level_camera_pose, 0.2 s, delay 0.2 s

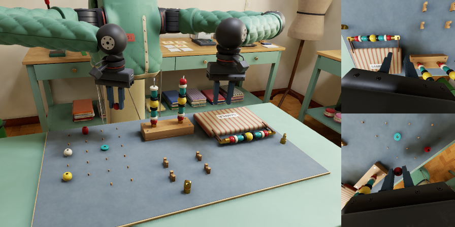R -162 366 722, 0 100 0, -98 0 19, 23. L 180 338 725, 0 100 -7, -100 0 -8, 32. Camera 500, 2 48 88, 100 -4 0
R459592431500600500402500519023 L545584431500600493400500492032

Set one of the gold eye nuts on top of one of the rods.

R469576432500600500400500504019 L569593431500600497400500496032
